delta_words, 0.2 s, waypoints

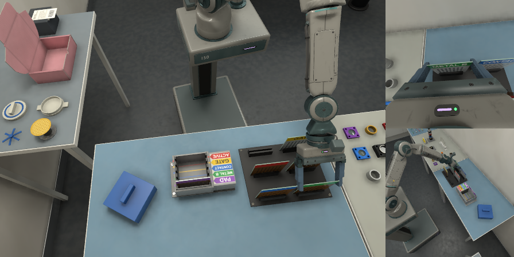R 328 684 183, 8 68 -73, -99 0 -11, 101. Camera 777, -5 88 48, 100 5 0

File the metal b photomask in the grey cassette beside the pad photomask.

R up 4 close 13
